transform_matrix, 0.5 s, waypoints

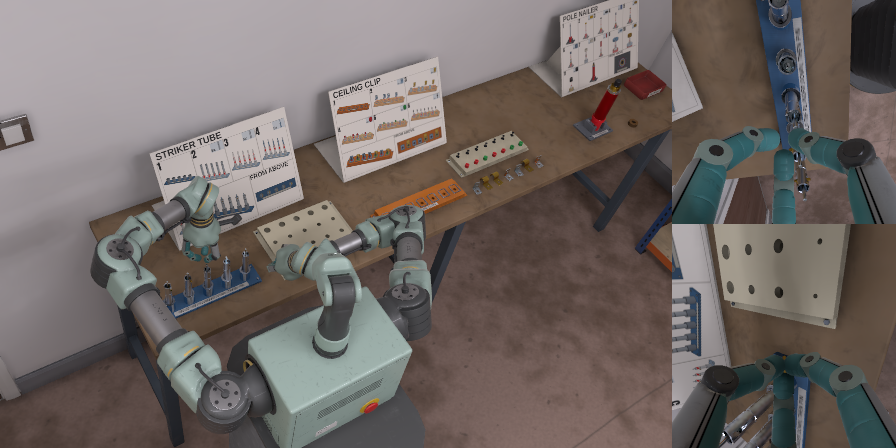R 473 -156 85, 60 0 -80, -69 50 -52, 0, tips 0 -8 147, 8 4 146, -6 3 147. L 531 39 172, 0 0 -100, -93 -37 0, 10, tips 0 13 147, 11 -6 146, -11 -6 147. Base. Camera -476 455 1687, 48 -40 -78, -52 -85 11
right matrix: -0.396 -0.694 0.602 0.473 -0.868 0.496 0.000 -0.156 -0.299 -0.523 -0.799 0.085; gripper: 0.000; thumb: 0.000 -0.008 0.147; index: 0.008 0.004 0.146; middle: -0.006 0.003 0.147
left matrix: 0.373 -0.928 -0.001 0.531 -0.928 -0.373 0.000 0.039 0.000 0.001 -1.000 0.172; gripper: 0.010; thumb: 0.000 0.013 0.147; index: 0.011 -0.006 0.146; middle: -0.011 -0.006 0.147
base: 0.000 0.000 0.000

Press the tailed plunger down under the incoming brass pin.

right matrix: -0.144 -0.256 0.956 0.465 -0.867 0.499 0.004 -0.027 -0.478 -0.828 -0.294 0.106; thumb: 0.000 -0.004 0.145; index: 0.002 0.001 0.143; middle: -0.001 0.001 0.144
left matrix: 0.373 -0.928 -0.001 0.531 -0.928 -0.373 -0.001 0.040 0.000 0.001 -1.000 0.170; thumb: 0.000 0.013 0.146; index: 0.011 -0.007 0.147; middle: -0.011 -0.007 0.147
